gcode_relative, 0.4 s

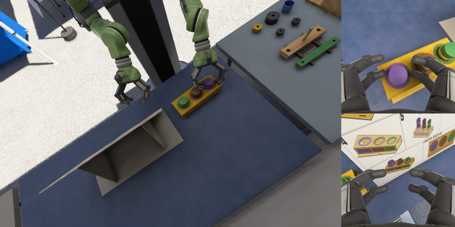R 371 -247 119, 59 -31 -74, -46 -89 0, 42, tips 18 -29 131, 18 29 130, -18 29 131, -18 -29 131. L 464 53 62, 63 -24 -74, -35 -94 0, 53, tips 18 34 134, 18 -35 134, -18 -34 134, -18 34 134. Base. Camera 755 -153 655, -43 0 -90, 49 84 -23

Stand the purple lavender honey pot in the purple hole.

T1 G91 G1 X0.0 Y0.0 Z0.0 A0.0 B0.0 C0.0 S42.1
T2 G91 G1 X-17.2 Y5.3 Z43.6 A0.0 B0.0 C0.0 S56.6
T2 M100 (thumb) 0.0 2.9 4.0
T2 M100 (index) 0.0 -2.7 3.9
T2 M100 (middle) 0.0 -3.0 4.1
T2 M100 (ring) 0.0 2.8 4.1
